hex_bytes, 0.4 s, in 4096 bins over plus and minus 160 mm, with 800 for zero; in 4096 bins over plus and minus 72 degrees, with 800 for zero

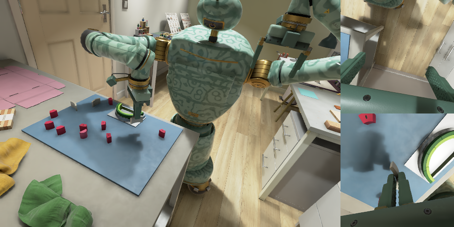R -70 371 526, -2 100 3, -44 -4 90, 6. L 355 141 545, 0 100 0, 94 0 -34, 110. Base. Camera 1218, 8 55 83, 99 -15 0

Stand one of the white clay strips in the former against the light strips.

845AF27FE77B85B469F73800800800800800800000800800800
